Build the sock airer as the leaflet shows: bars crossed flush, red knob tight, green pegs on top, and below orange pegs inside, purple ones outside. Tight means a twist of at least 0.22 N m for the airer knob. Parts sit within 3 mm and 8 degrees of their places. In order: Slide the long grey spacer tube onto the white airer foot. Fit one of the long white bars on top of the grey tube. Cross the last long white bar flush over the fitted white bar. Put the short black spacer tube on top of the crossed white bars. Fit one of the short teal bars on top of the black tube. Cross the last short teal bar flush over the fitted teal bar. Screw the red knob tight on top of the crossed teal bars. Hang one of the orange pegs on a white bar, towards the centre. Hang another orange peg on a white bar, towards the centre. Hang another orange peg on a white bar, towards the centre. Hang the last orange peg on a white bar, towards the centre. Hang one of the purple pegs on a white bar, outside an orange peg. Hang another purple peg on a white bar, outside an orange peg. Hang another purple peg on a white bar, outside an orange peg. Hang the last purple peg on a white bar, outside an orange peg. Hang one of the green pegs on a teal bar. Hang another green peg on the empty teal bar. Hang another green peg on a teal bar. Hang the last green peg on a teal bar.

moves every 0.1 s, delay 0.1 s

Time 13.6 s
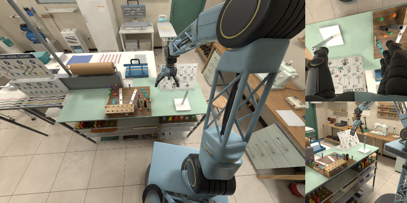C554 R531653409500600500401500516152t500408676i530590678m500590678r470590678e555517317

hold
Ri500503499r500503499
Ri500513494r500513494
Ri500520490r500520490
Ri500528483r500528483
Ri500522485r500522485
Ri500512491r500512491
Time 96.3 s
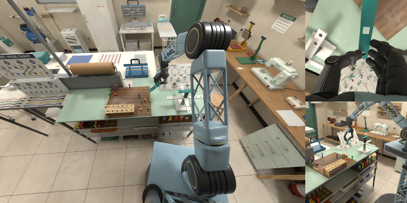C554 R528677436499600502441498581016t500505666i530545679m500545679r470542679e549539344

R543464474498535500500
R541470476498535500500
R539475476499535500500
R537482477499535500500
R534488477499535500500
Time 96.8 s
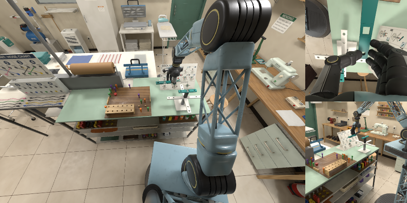C554 R549662423499600502501498600016t500505666i530545679m500545679r470542679e552525329

R533495478499535500500
R531500479499534500500
R530503479499534500500
R528505481499533500500
R519503487499522500500
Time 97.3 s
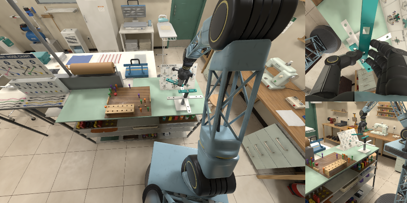C554 R565662412499600501560500580016t500505666i530545679m500545679r470542679e553520323

hold
R501500500
hold
R502500499500501500500
R511502492500513500500
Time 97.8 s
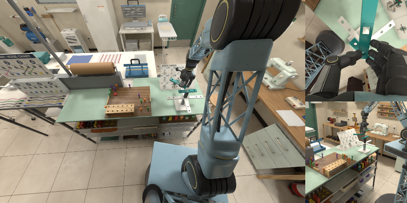C554 R567663411499600500566500575016t500505666i530545679m500545679r470542679e553520322

R521505485500526500500
R527506480500533500500
R529506479500535500500
R528506481500533500500
R525505483500529500500
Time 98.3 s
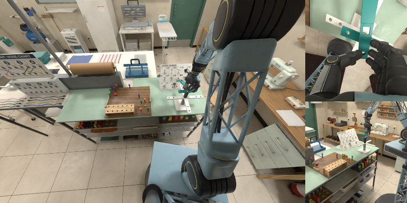C554 R580666402499600501596501529016t500505666i530545679m500545679r470542679e553519320

R519504486500522500500
R513502491500515500500
R506501495500508499500
hold
R500500500
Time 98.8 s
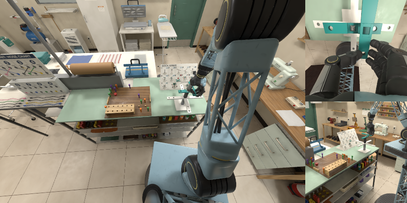C554 R586667397500600501600500505016t500505666i530545679m500545679r470542679e553518320

hold
R499500500
R491499499500498500500
R482499498499497499500
R479503498499497498500
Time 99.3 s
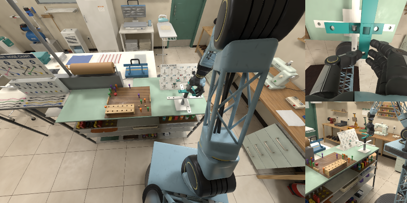C554 R583667397500600500600500507016t500505666i530545679m500545679r470542679e551518319

R482510499500497499500
R490514499500498500500
R497515499
R500509499
R500504500
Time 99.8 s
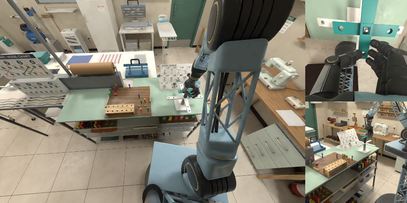C554 R578673397501600500599499510016t500505666i530545679m500545679r470542679e549520322

hold
hold
R501500500
R501501500500501500500
R501502500
hold
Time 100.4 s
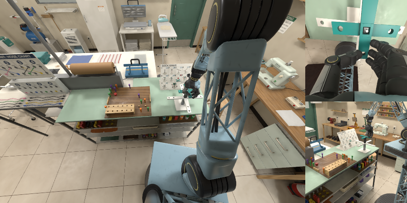C554 R578673397501600500600499509016t500505666i530545679m500545679r470542679e549520323

R500502500
R500502500
R500502500
hold
hold
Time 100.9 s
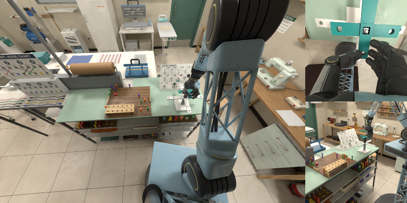C554 R578674397501600500600499509016t500505666i530545679m500545679r470542679e549521323

hold
R500500500
R500501500
R500502500
R500503500
R500503500
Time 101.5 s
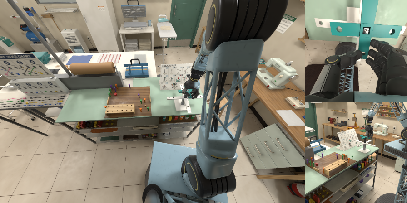C554 R578675397501600500600499509016t500505666i530545679m500545679r470543679e549521324

R500503500
R500502500
hold
hold
Rt500481510i500510500m500510500r500513500
Rt500474512i500515500m500515500r500516500
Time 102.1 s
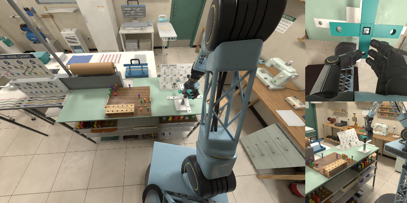C554 R578676397501600500600499509017t500505666i530545679m500545679r470543679e549521324

Rt500474512i500516500m500516500r500517500
Rt500488505i500504500m500505499r500505500
Rt500501500i500496499m500496499r500497499
Rt500507498i500493499r500495499
Rm500496500
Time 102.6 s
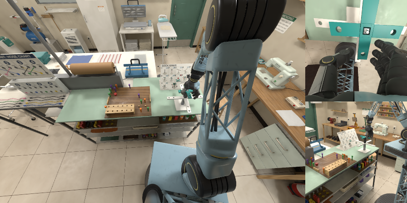C554 R578676397501600500600499509048t500484677i530556678m500555678r470555679e549521324

hold
hold
hold
R500491500
R500482500
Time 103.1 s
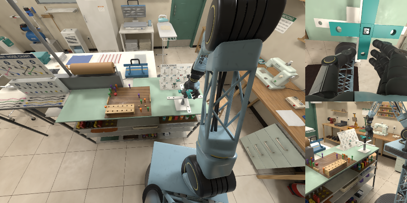C554 R578675397501600500600499509041t500488675i530553678m500553678r470553678e549521323

R500477499
R501481499
R501489500
hold
hold
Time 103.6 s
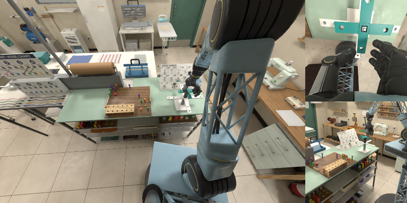C554 R578667397501600500600499509041t500488675i530553678m500553678r470553678e549518318

hold
B500500502
B500500507
B500500515
B500500524
R498500500 B500500533
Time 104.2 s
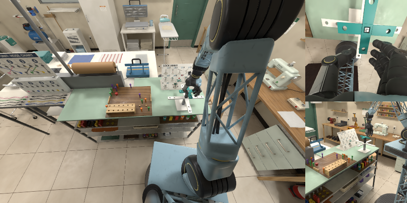C554 R578667397501600500600499509041t500489675i530553678m500553678r470553678e548518318

B500500540
B500500547
B500500554
B500500561
R499500500 B500500566
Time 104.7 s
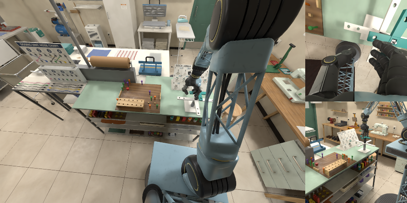C554 R578667397501600500600499509041t500489675i530553678m500553678r470553678e547518318

B500500570
B500500574
B500500578
R499499500 B500500580
B500500581
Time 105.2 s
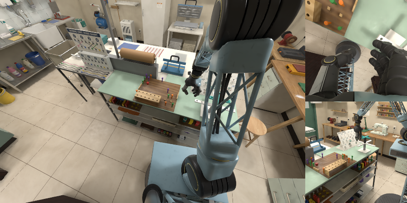C554 R578667397501600500600499509041t500489675i530553678m500553678r470553678e547518318

B500500582
B500500582
B500500580
B500500577
B500500574
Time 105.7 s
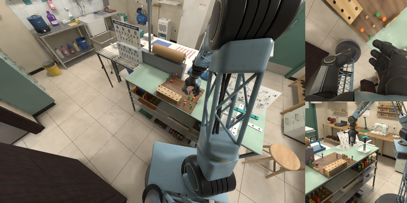C554 R578667397501600500600499509041t500489675i530553678m500553678r470553678e547518318

B500500571
R501500499 B500500566
B500500560
B500500554
R501500500 B500500548
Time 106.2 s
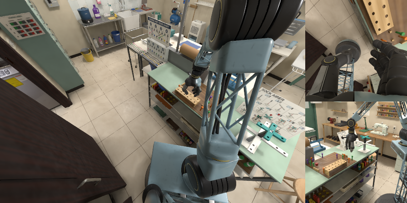C554 R578667397501600500600499509041t500489675i530553678m500553678r470553678e547518318

B500500541
B500500532
R501500500 B500500524
B500500516
R502500500 B500500508
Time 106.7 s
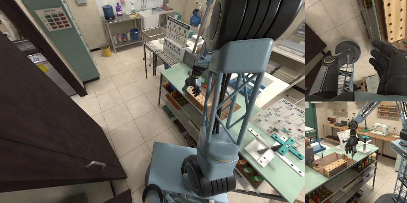C554 R578667397501600500600499509041t500489675i530553678m500553678r470553678e549518319

B505500502
B516500500
B530500499
B543500499
B553500499
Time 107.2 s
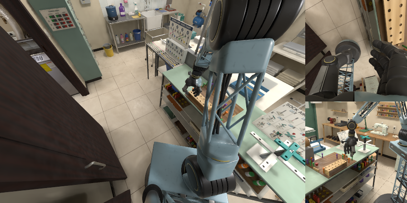C554 R578667397501600500600499509041t500489675i530553678m500553678r470553678e550518321

B560500500
B564500500
B565500500
B562500500
B556500500
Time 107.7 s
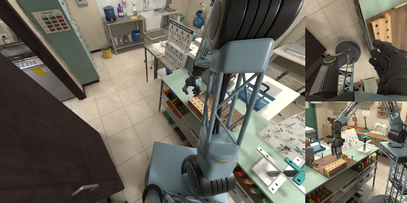C554 R578667397501600500600499509041t500489675i530553678m500553678r470553678e550518321

B547500500
B536500500
B522500500
B509500499
B501500494
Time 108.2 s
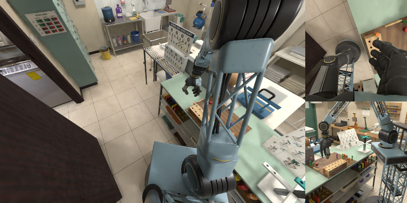C554 R578667397501600500600499509041t500489675i530553678m500553678r470553678e549518318

B499500486
B500500475
B500500466
R502500499 B500500457
B499500450
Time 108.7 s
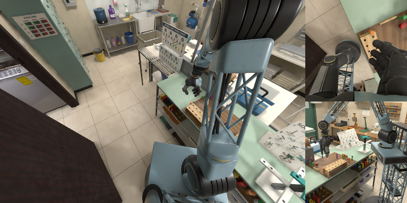C554 R578667397501600500600499509041t500489675i530553678m500553678r470553678e550518318

B500500442
B500500436
R501500500 B500500430
B500500426
B500500423
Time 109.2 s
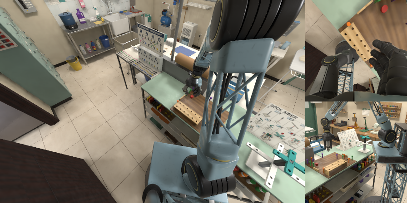C554 R579667397501600500600499509041t500489675i530553678m500553678r470553678e552518319

R501500500500501500500 B500500421
B500500420
B500500420
B500500421
B500500424
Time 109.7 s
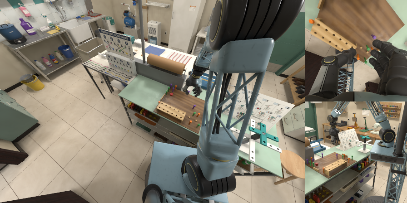C554 R579667397501600500600499508041t500489675i530553678m500553678r470553678e552518319

B500500429
R499500500 B500500434
B500500439
B500500446
B500500454
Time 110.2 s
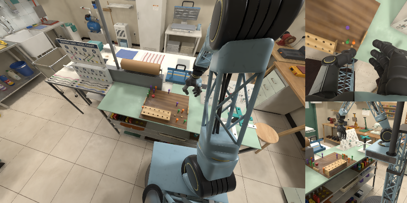C554 R579667397501600500600499508041t500489675i530553678m500553678r470553678e551518319

R499499500 B500500462
B500500471
R499500500 B500500481
B500500491
R498500500500499500500
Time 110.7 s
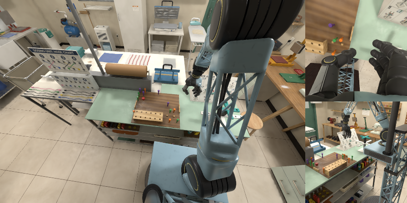C554 R578667397501600500600499508041t500489675i530553678m500553678r470553678e549518319

hold
hold
hold
R489499502500494500500t500477501i500543496m500481500r500542496
R476497505500487500500t500474501i500564486m500485500r500563485
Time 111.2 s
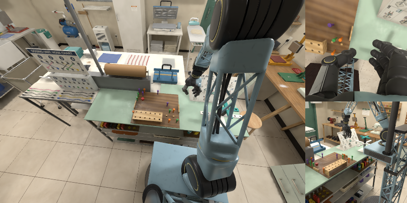C554 R578667397501600500600499510041t500488675i530554678m500552678r470554679e549518318

R460496508500479500500t500473500i500557483m500491499r500556484
R449495510500472500500t500479499i500528486m500503499r500533483
R441494511500467500500i500514489m500505500r500516488
R436493512500465501500i500510492
R436493513500465501500i500507494
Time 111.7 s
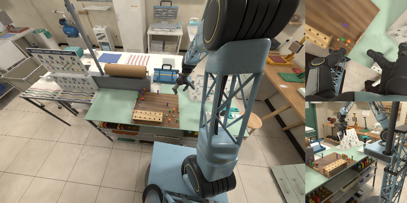C554 R554665402501600500584499553063t500456676i530620661m500543678r470622660e543517317

R436493514500465501500
R436494513500465501500
R435494513500465501500
R434495513500465501500
R435498514500465501500
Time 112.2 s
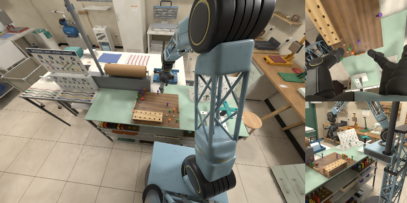C554 R520661408501600500535500594066t500454676i530625657m500544678r470625657e536521320

R441512515500465501500
R449528516500465501500
R460544515500465501500
R468554515501465501500
R473559515501465501500
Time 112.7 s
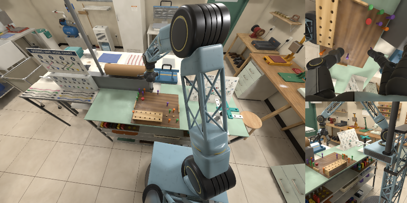C554 R492674416500600499471501596066t500454676i530625657m500544678r470625657e529535336

R475561515501465501500
R475562514501465501500
R476562514501465501500
R478557513501467501500
R480552512501471501500
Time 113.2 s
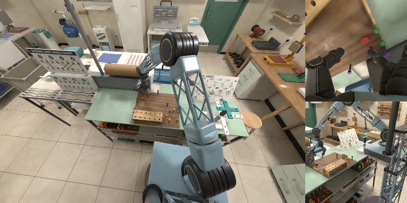C554 R478705423500600499419501559066t500454676i530625657m500544678r470625657e524559356

R485539509501478501500
R491527506501486501500
R496513503501493501500
hold
R501500500501500500500
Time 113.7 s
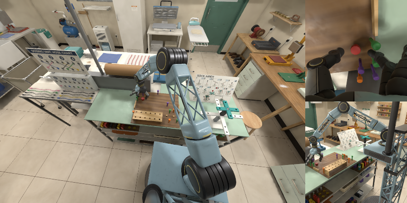C554 R472720427500600499405500533066t500454676i530625657m500544678r470625657e523570362

hold
Rt500502500m500498500
Rt500505500m500495500
hold
Rt500505500m500495500
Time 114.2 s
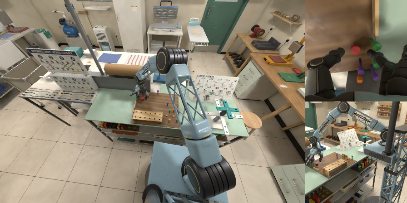C554 R472720427500600500406500533060t500457676i530625657m500540678r470625657e522570362

Rt500505500m500495500
Rt500505500m500495500
Rt500502500m500496499
R500501500m500498500
R501507501t500503500m500496499
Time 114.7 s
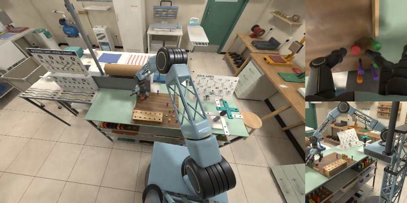C554 R472720427500600500406500533050t500461676i530625657m500534678r470625657e522570362

R501514503t500511498i500495504m500484496r500495504
R502517504t500501500i500500501m500501500r500500501
R502516504501501500500t500499500
R501509502m500509502
Ri500501499r500501499
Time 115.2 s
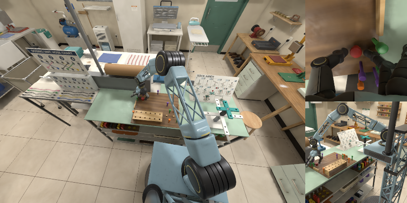C554 R473727429500600500406500534046t500464675i530624657m500533678r470624657e521575364

hold
R501500500
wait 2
R500500500500499500500t500503500m500497500
Rt500506500m500493500
Rt500510500m500490500
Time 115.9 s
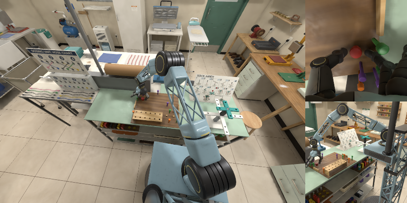C554 R473727429500600501406500533045t500465675i530624657m500533678r470624657e521575364

Rt500501500m500497500
Rt500505499i500496504m500492498r500496504
Rt500501500i500501500m500497500r500500501
R501498500t500506499i500497503m500491498r500497503
R501489500t500510498i500494505m500486496r500495504
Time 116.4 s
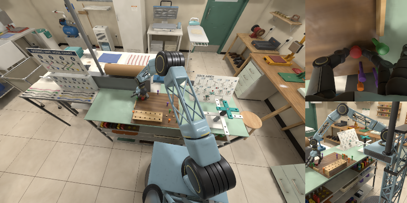C554 R473728429500600501406500533032t500470675i530624658m500526678r470624658e521575364

R501477499t500511497i500491508m500483494r500491507
R503464498t500512497i500491507m500483494r500492507
R509458496500498500500i500493505r500494504
R528464490500495500500r500497502
R548474483499493500500i500496503r500495503
